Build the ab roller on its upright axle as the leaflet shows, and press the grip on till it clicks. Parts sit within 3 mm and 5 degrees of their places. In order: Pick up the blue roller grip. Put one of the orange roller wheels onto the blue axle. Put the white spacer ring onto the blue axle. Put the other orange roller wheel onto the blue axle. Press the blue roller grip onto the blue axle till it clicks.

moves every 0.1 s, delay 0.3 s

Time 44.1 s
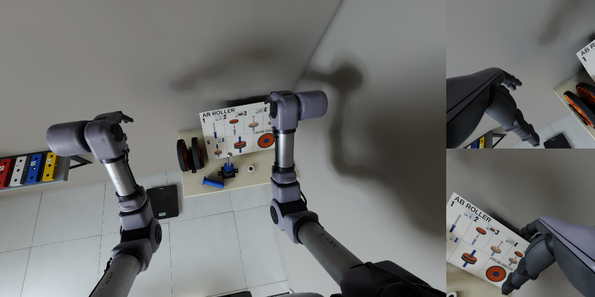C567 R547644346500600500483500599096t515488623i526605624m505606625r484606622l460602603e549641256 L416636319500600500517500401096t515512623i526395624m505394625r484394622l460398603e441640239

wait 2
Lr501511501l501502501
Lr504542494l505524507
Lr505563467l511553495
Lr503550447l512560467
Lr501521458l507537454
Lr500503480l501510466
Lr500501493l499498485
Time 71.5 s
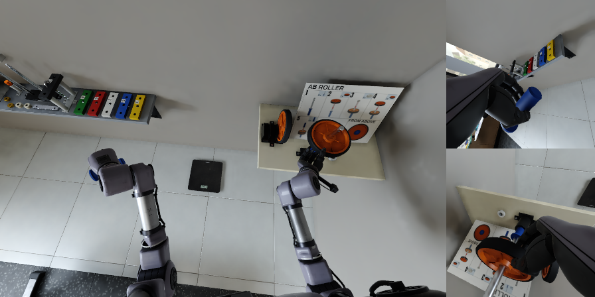C569 R601672310559497581504600501021t515528624i522564626m505564625r488564622l470559610e572651195 L398659293456589494548518414026t515474624i522433625m505433625r488457556l472460551e454653207

R500513500
hold
R500501500
hold
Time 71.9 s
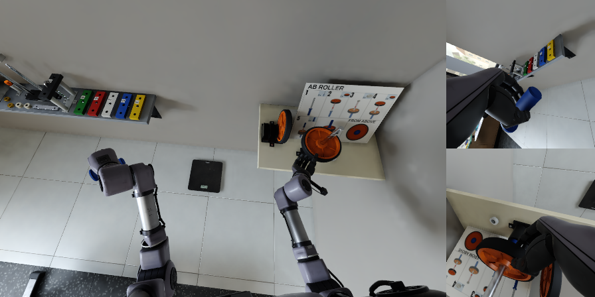C569 R601686310559497581504600501021t515528624i522564626m505564625r488564622l470559610e572651195 L398659293456589494548518414026t515474624i522433625m505433625r488457556l472460551e454653207

hold
R500499499500500500500t502522493i499487496m500494498r500497499
R499499499t500508498i500495499m500498499r500499500
R498500498t500499500i500501500m500501500r500501500
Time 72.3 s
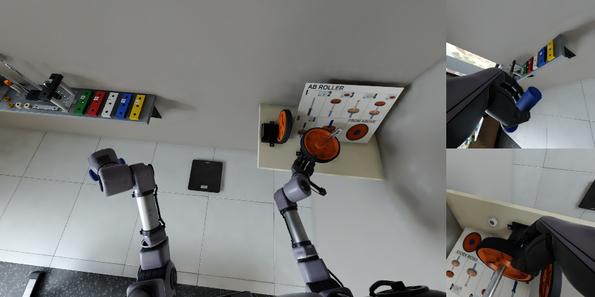C569 R601687310558497581504600501021t515528624i522564626m505564625r488564622l470559610e572651196 L398659293456589494548518414026t515474624i522433625m505433625r488457556l472460551e454653207

R498500498l500501500
R497500496i500501500m500501500r500501500l500502500
R496500494t500500499i500501500m500501500r500501500
R494500491t500498500i500502500m500503500r500503500l499504500
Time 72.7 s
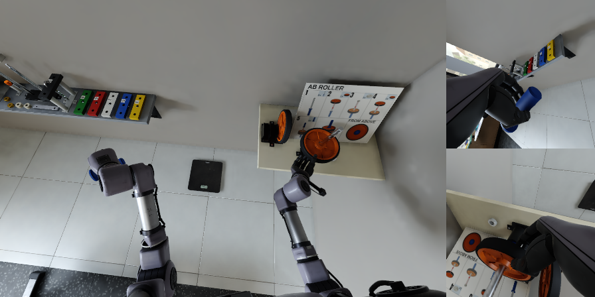C569 R601687310558497581504600501025t515526625i522565626m505565625r488565622l470559610e572651195 L398659293456589494548518414026t515474624i522433625m505433625r488457556l472460551e454653207

R493500489t500494500i501507499m500506500r499506500l499507500
R493500490t500492500i501509499m500509500r499509500l497513500
R494500493t500493500m500508500r499508500l497512500
Rm500504500l498510500
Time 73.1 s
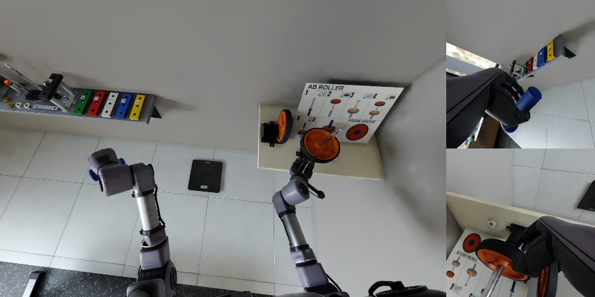C569 R599687307558497581504600501028t515525624i522568626m505568626r487567622l469562610e570651193 L398659293456589494548518414026t515474624i522433625m505433625r488457556l472460551e454653207

Rt500499500
Rl500502500
hold
hold
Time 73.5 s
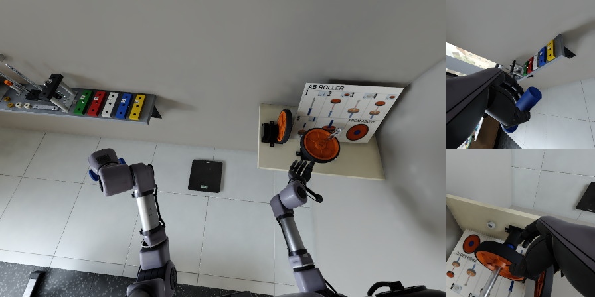C569 R597687304558497581504600501044t515517624i523576625m505576626r487576622l466576610e568650190 L398659293456589494548518414026t515474624i522433625m505433625r488457556l472460551e454653207

Rt500497501i500504501m500496498r500499499
Rt500488501i501514502m500482488r501486494l501495500
Rt500478500i502519501m500470468r502470478l505476491
Rt500476498i502523498m500474459r502468458l508461470
Rt500482498m500486467r501481456l506468456
Rm500497484r500494470l502488463
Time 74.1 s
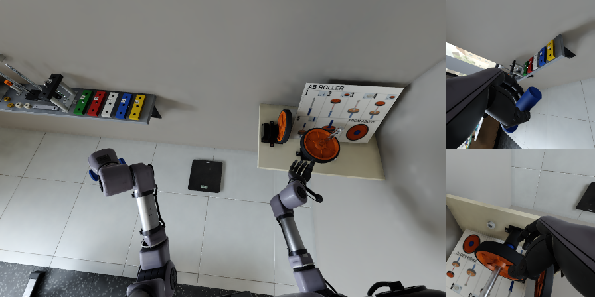C569 R597687304558497581504600501050t515510625i524586627m505563617r487567618l466574610e568650190 L398659293456589494548518414026t515474624i522433625m505433625r488457556l472460551e454653207

Rm500499493r500499487l500499482
Rm500501495r500500495l500500495
Rr500500498l500500497
R501500498500501501500t500507501i499495501
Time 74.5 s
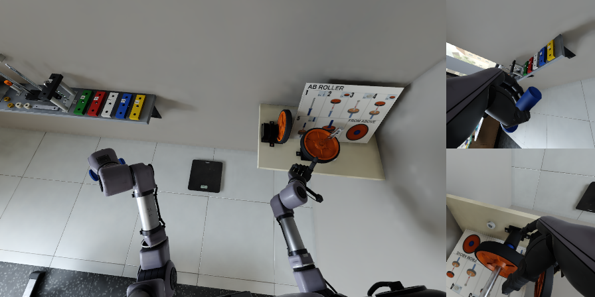C569 R597687304558497581504600501071t515488623i526605625m505543578r489540569l473537564e568650190 L398659293456589494548518414026t515474624i522433625m505433625r488457556l472460551e454653207

R505502493501502503500t500511501i499491501
R510503485502504505500t500512501i499489501
R517504475503508508500t500511500i499490500
R521504468504510512500t500511500i499490500
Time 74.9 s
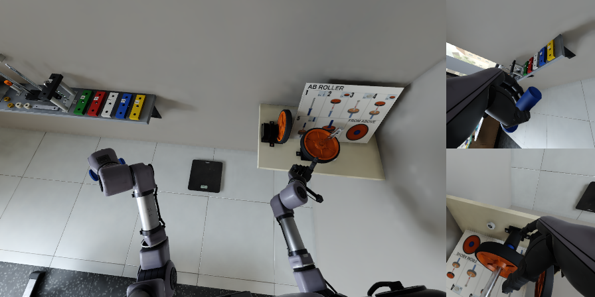C569 R597687304559497581503600501066t515492624i525601625m505544574r489540566l473537560e568650190 L398659293456589494548518414026t515474624i522433625m505433625r488457556l472460551e454653207

R523503464504512514500t500511500i499490500
R524500463504513514500t500507500i499490500
R523498466505513513500t500505500i500496500
R522495469505514512500t500504500i500496500
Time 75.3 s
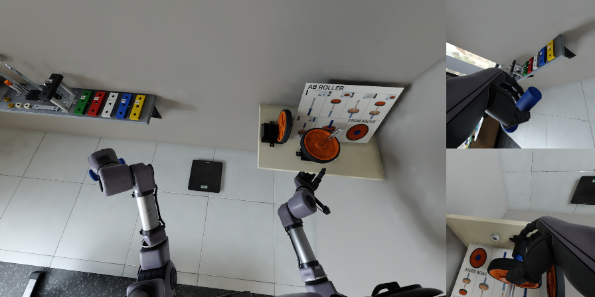C569 R605689292568503573489599507044t515506624i524587626m505544574r489540566l473537560e575647183 L398659293456590494548518414026t515474624i522433625m505433625r488457556l472460551e454653207

R522492472505514512500t500506500i499494499r500500499l500500499
R522489477505514512500t500498500i500499500r500500499
R522487484505515512500t500499500i500501500r500499500
R521488492506515511500t500499500i500502500r500500501
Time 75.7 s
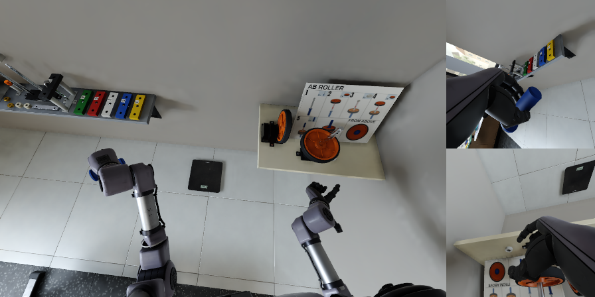C569 R615688278580513559472595517033t515513624i523580626m505544574r489540566l473537560e587639173 L398659293456590494548518414026t515474624i522433625m505433625r488457556l472460551e454653207

R520491499506515511500
R520495505505515511500
R519499511505515512500
R518502514504515513500
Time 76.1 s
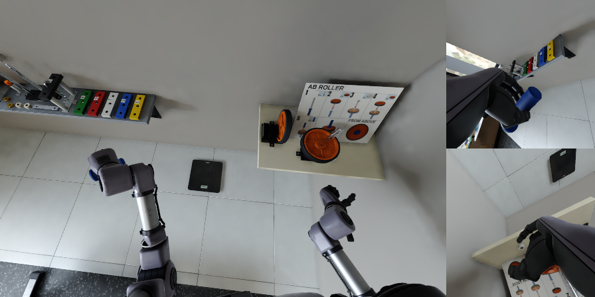C569 R624684271587523543462587532033t515513624i523579626m505544574r489540566l473537559e605628170 L398659293456590494548518414026t515474624i522433625m505433625r488457556l472460551e454653207

R518505515503514513500
R517507514503514513500
R515509514503514513500
R515509514503515513500
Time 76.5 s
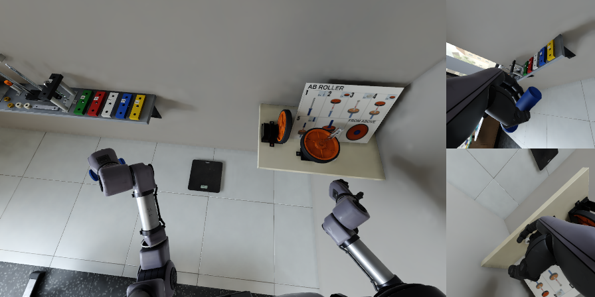C569 R633684275589537525455577546033t515514624i523579625m505544574r489540567l473537559e620621180 L398659293456590494548518414026t515474624i522433625m505433625r488457556l472460551e454653207

R514509514503515512500
R513509514503515512500
R512508512503514513500
R512507512503514513500 Lt503480494i500509498m500511495
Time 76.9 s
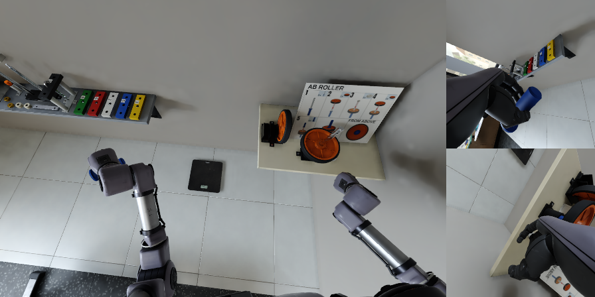C569 R639688280585552508453566559033t515514624i523579625m505544574r489540567l473537559e629616191 L398659293456589494548518414026t515474624i522433625m505433625r488457556l472460551e454653207

R512506511503515512500
R511505512503515512500
R510505512504515511500
R510504512504515511500
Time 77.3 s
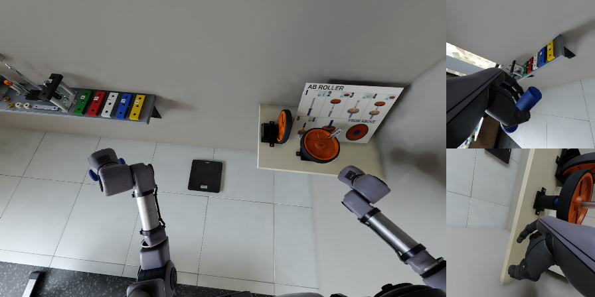C569 R644692285574567494457555572033t515514624i523579625m505544574r489540567l473537559e633612199 L398659293456590494548518414026t516474624i522433625m505434625r488457556l472460551e454653207

R509504511504515511500
R509503512505515511500
R508503512505515511500
R508503512506515511500
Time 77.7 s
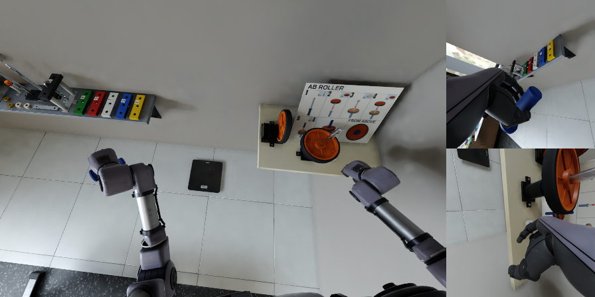C569 R648695289559579482466544583033t515514624i523579625m505544574r489540567l473537559e635611205 L398659293456589494548518414026t516474624i522433625m505434625r488457556l472460551e454653207

R507502512506515511500
R507502512506515511500
R507502513506515511500
R506502512506514511500
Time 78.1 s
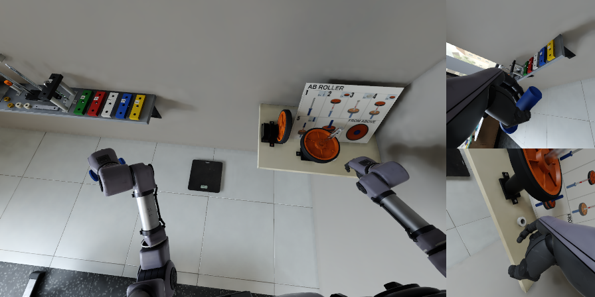C569 R651697294540589478480533592033t515514624i523579625m505544574r489540567l473537559e636610209 L398659293456589494548518414026t516474624i522433625m505434625r488457556l472460551e454653207

R505503513507514511500 Lt500480494m500510496
R505503513507515511500
R504504513507515511500
R504504512507514510500
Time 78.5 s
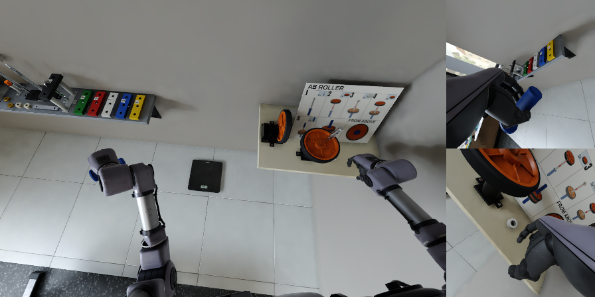C569 R653698299520596479496522597033t515514624i523579625m505544574r489540567l473537559e636611213 L398659293456589494548518414026t516474624i522433625m505434625r488457556l472460551e454653207

R503505512507514511500
R502506512507514511500
R501508513507514511500
R499509512507514511500
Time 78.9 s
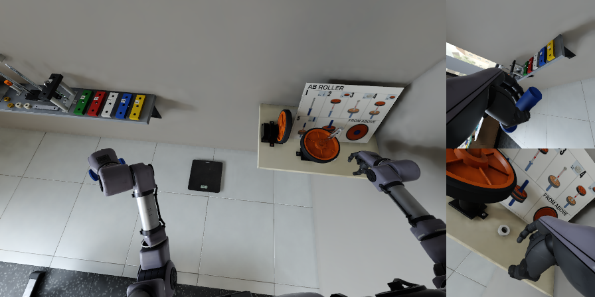C569 R654700305501599487515513598033t515514624i523579625m505544574r489540567l473537559e634614215 L398659293456589494548518414026t515474624i522433625m505433625r488457556l472460551e454653207

R497510513507514511500
R495511513507514512500
R493513514507514512500
R491514514507513512500
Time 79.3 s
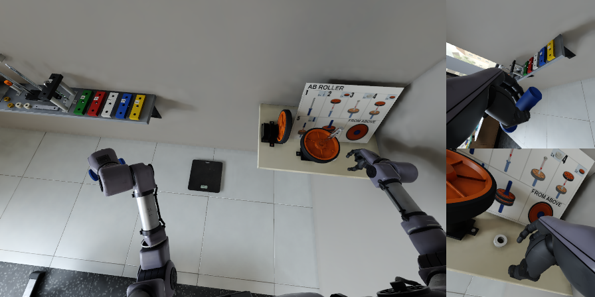C569 R653703311482598499533508594033t515514624i523579625m505544574r489540567l473537559e631618218 L398659293456589494548518414026t515474624i522433625m505433625r488457556l472460551e454653207

R488515513506512511500
R488513512506511510500
R491510509504509508500
R494506506503506505500
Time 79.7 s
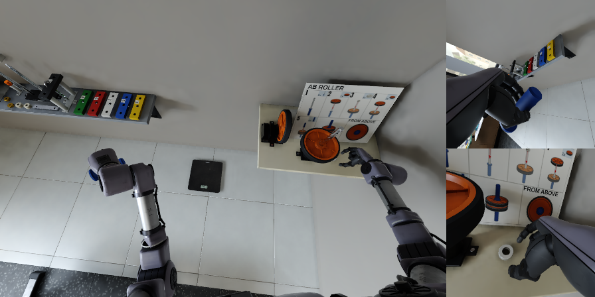C569 R649708317466593513550506586033t515514624i523579625m505544574r489540567l473537559e625625222 L398659293456589494548518414026t515474624i522433625m505433625r488457556l472460551e454653207

R497503503
hold
hold
hold
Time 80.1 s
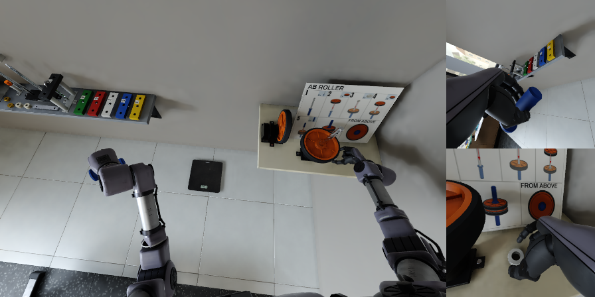C569 R645712321458588523559507581033t515514624i523579625m505544574r489540567l473537559e620629225 L398659293456589494548518414026t515474624i522433625m505433625r488457556l472460551e454653207

hold
Lt503480494
R501500500
hold
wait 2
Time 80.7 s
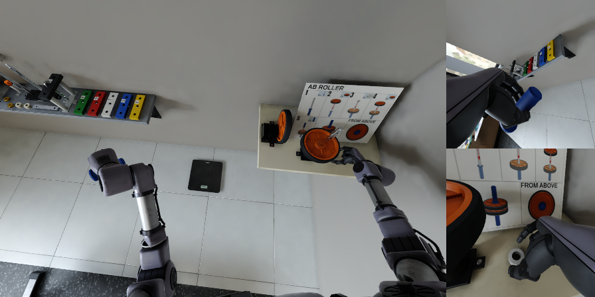C569 R645712321459588523559507581033t515514624i523579625m505544574r489540567l473537559e619630225 L398659293456589494548518414026t515474624i522433625m505433625r488457556l472460551e454653207

R500501500
R500503500
R500505500
R500505500
R499505501
R500506500
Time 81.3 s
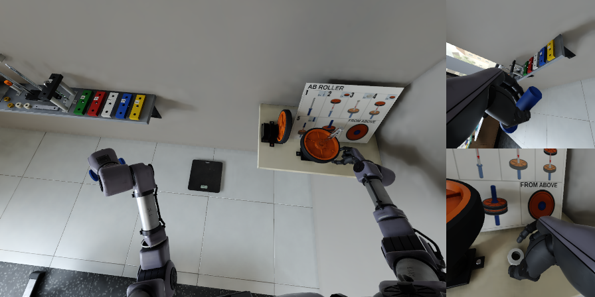C569 R645712321459588523559507581033t515514624i523579625m505544574r489540567l473537559e619630226 L398659293456589494548518414026t516474624i522433625m505433625r488457556l472460551e454653207

R500506500 Lt501481494i500510497
R500505500
R500505500
R500505500
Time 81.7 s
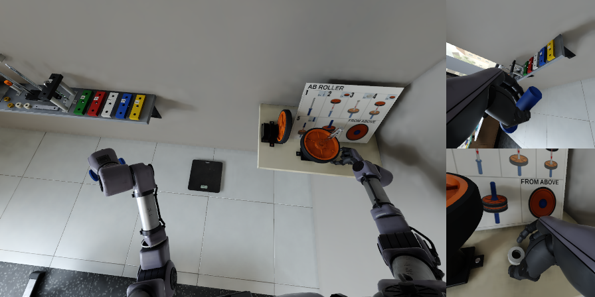C569 R645715321458588523559507581033t515514624i523579625m505544574r489540567l473537559e618631227 L398659293456589494548518414026t516474624i522433625m505433625r488457556l472460551e454653207

R500505500
R500505500
R500500499
Ri500502501
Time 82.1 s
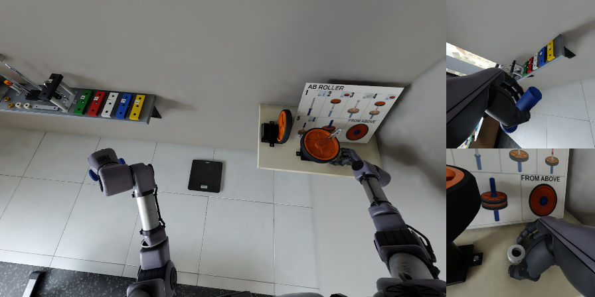C569 R645717321459588523559507581033t515514624i523579625m505544574r489540567l473537559e617631229 L398659293456589494548518414026t515474624i522433625m505433625r488457556l472460551e454653207

hold
hold
hold
hold
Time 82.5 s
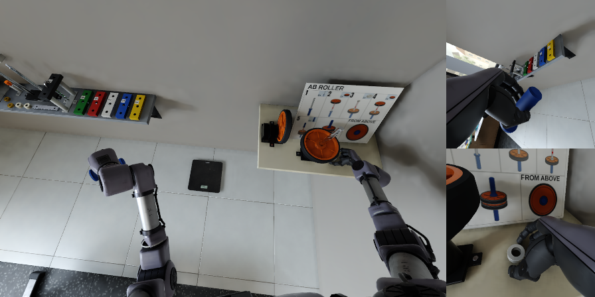C569 R646717321459588523559507581033t515514624i523578625m505544574r489540567l473537559e617631229 L398659293456589494548518414026t515474624i522433625m505433625r488457556l472460551e454653207

Rt500503500i500496500
Rt500507500i499493500
Rt500510500i499489500
Rt500511500i500494500
Rt500503500i500494499
Ri499494499r500500499
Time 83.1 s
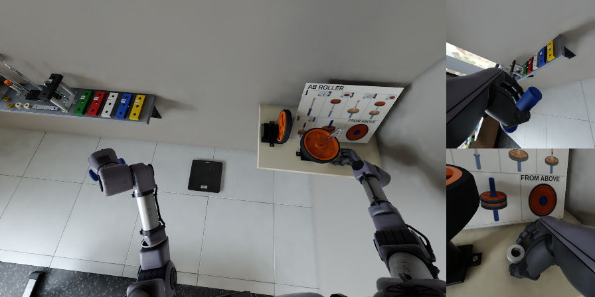C569 R646717321459588523559506581026t515518624i523574626m505544574r489540567l473537559e617631229 L398659293456589494548518414026t515474624i522433625m505433625r488457556l472460551e454653207

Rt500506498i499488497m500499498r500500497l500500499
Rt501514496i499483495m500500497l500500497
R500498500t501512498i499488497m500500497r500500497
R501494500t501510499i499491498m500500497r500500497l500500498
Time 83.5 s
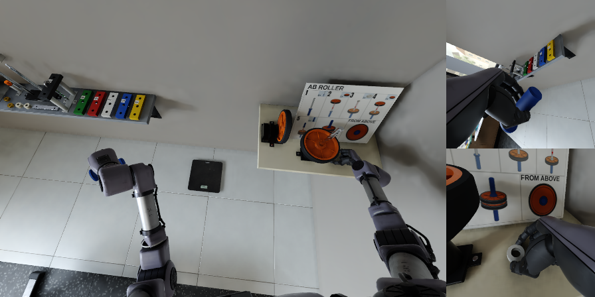C569 R646717321459588523559507581020t515522624i522569626m505544574r489540566l473537559e617631229 L398659293456589494548518414026t515474624i522433625m505433625r488457556l472460551e454653207

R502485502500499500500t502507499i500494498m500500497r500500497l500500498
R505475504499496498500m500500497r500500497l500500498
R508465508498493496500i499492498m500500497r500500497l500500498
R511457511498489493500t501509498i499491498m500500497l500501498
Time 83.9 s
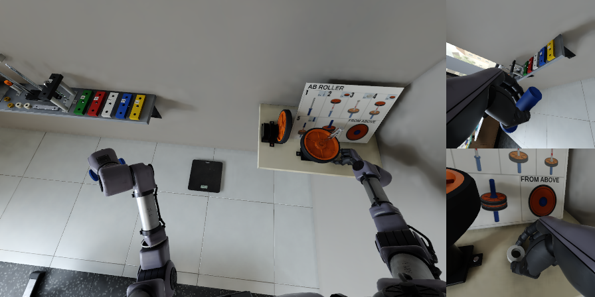C569 R646715321458588523559507581018t514522624i522568626m505544570r489540562l473537556e617631229 L398659293456589494548518414026t515474624i522433625m505433625r488457556l472460551e454653207

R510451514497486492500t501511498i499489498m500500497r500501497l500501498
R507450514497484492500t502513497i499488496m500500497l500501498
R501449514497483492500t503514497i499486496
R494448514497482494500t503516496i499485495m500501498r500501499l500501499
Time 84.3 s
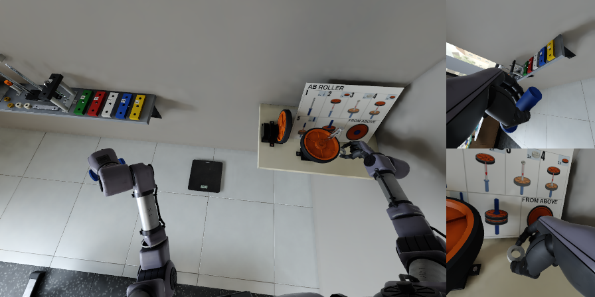C569 R650700325463592515549505587018t514523624i522567625m505544566r489540559l473538553e625624226 L398659293456590494548518414026t515474624i522433625m505433625r488457556l472460551e454653207

R486451513497483496500
R479452512498483498500r500502499l500501499
R474454510498484500500l500501499
R471454509499484502500
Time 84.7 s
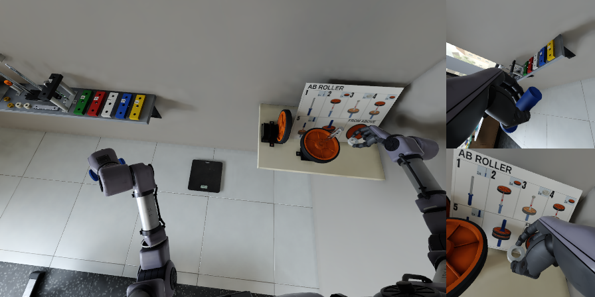C569 R649678330471596503526505596018t514523624i522567625m505544563r488542556l473539552e634611229 L398659293456590494548518414026t515474624i522433625m505433625r488457556l472460551e454653207

R472455508499485504500
R472454507499484505500
R473456504499484506500
R473459499499484507500
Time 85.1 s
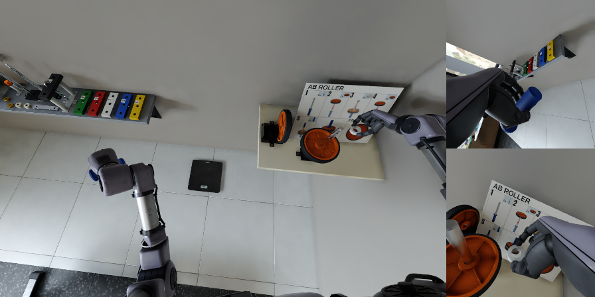C569 R638659334472596494503507600018t514523624i522567625m505545563r488543556l472540551e639600232 L398659293456589494548518414026t515474624i522433625m505433625r488457556l472460551e454653207

R472466494499484508500
R471478488498484509500
R472491486497486509500
R477503487497489508500
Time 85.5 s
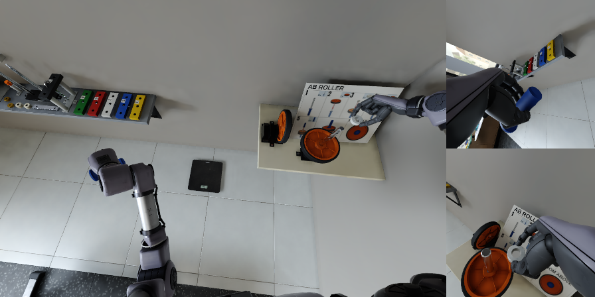C569 R626640334467593486479508597018t514523624i522567625m505545563r488543556l472540551e640593236 L398659293456589494548518414026t515474624i522433625m505433625r488457556l472460551e454653207

R484510491498493506500
R492511495t504513497i499487496
R498509498t503508499i499492498
R500505500500500501500t503506499i499494499
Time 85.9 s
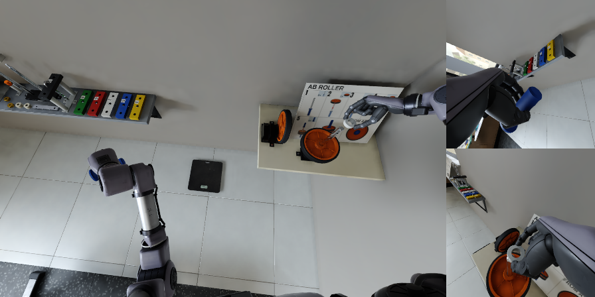C569 R615638328461589476460508591018t514523624i522567625m505545563r488543556l472540551e640592237 L398659293456589494548518414026t515474624i522433625m505433625r488457556l472460551e454653207

hold
Rr500499501l500500501
Rt501507499m500500501
R500501500
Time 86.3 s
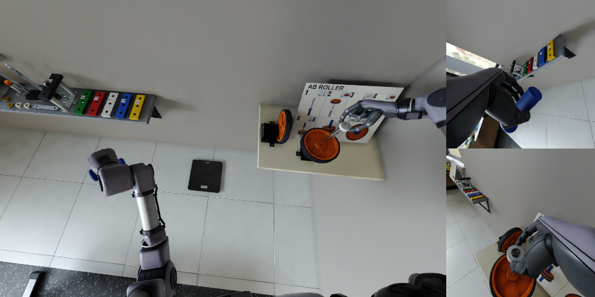C569 R614641327459588475459507591019t516522624i522568626m505545563r488543556l472540551e639595237 L398659293456589494548518414026t515474624i522433625m505433625r488457556l472460551e454653207

R499502500502500500500
R498504500503500500500
R499504500
R500504500501500500500
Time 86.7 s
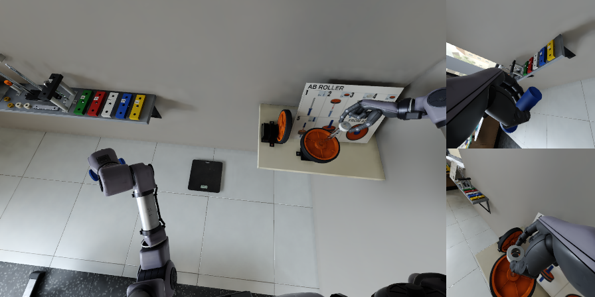C569 R614641328459588475459507591019t516522624i522568626m505545564r488542556l472540551e639595237 L398659293456589494548518414026t515474624i522433625m505433625r488457556l472460551e454653207

R500505500501500500500
R500505500
R500505500
R500505500
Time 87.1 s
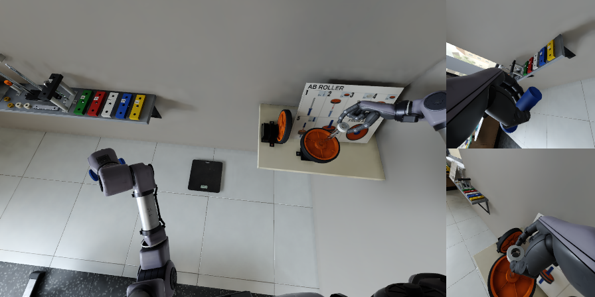C569 R614643328459589478459504591019t516522624i522568626m505545564r488542556l472540551e640594236 L398659293456589494548518414026t515474624i522433625m505433625r488457556l472460551e454653207

R500505500
R500504500 Li500509498m500509497
hold
hold
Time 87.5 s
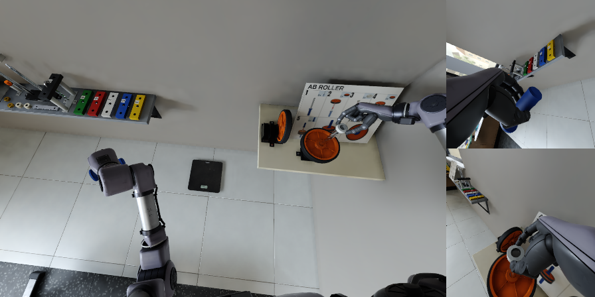C569 R614645328459589478459504591019t516522624i522568626m505545564r488542556l472540551e639596236 L398659293456589494548518414026t515474624i522433625m505433625r488457556l472460551e454653207

Rt500507499
hold
R500503500
R500508500
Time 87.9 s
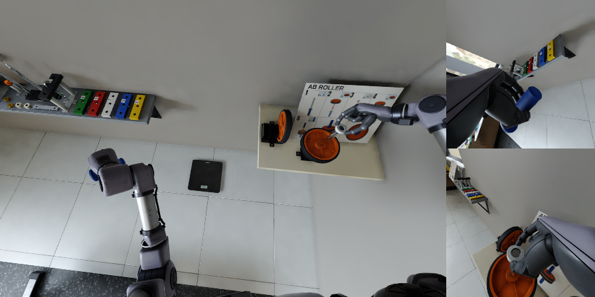C569 R614646328459589478459504591019t516522624i522568626m505545564r488542556l472540551e639597236 L398659293456589494548518414026t515473624i522433625m505433625r488457556l472460551e454653207

R500517500
R500526500
R500534501
R499537501
